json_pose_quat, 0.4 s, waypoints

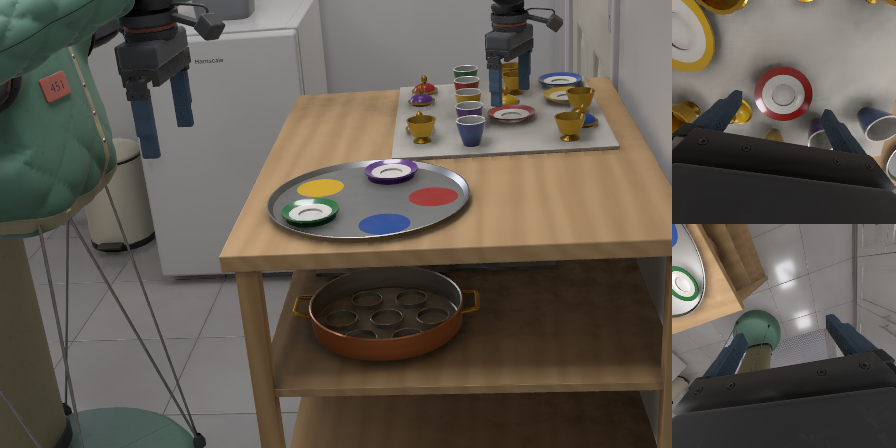R 513 -431 243, 0 0 -100, 0 -100 0, 110. L 906 308 63, -1 -1 -100, -40 -92 1, 110. Base. Camera 973 -1500 594, -22 89 -40, 98 19 -9
{"right": {"position": [0.513, -0.431, 0.243], "rotation": [0.002, 1.000, 0.000, 0.000], "gripper": 0.110}, "left": {"position": [0.906, 0.308, 0.063], "rotation": [0.003, 0.979, -0.205, -0.002], "gripper": 0.110}, "base": [0.000, 0.000, 0.000]}

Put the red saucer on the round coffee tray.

{"left": {"position": [0.907, 0.308, 0.025], "rotation": [0.002, 0.978, -0.208, -0.001]}, "base": [0.000, 0.000, 0.001]}
